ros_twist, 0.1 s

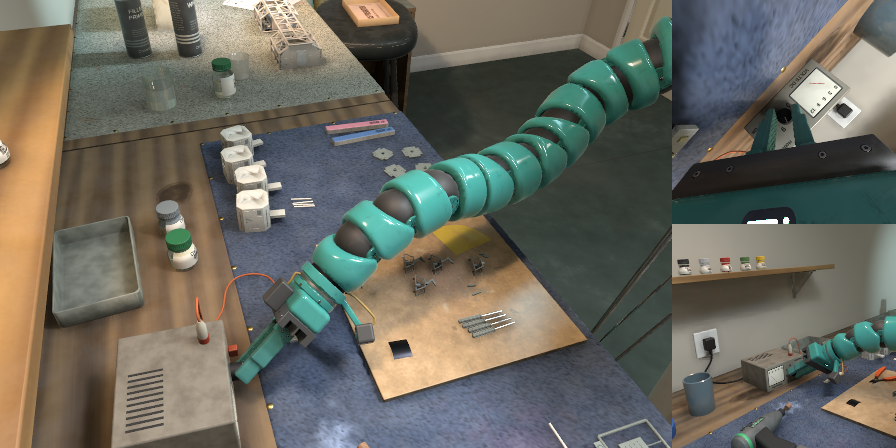R 539 526 35, 36 78 -51, -54 62 57, 21. Camera 252 844 620, 35 -68 -64, -89 -45 0

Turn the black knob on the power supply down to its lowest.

twist: {linear: {x: -0.001, y: -0.001, z: -0.002}, angular: {x: -0.78, y: -0.90, z: -0.07}}
gripper: {position: 0.017}
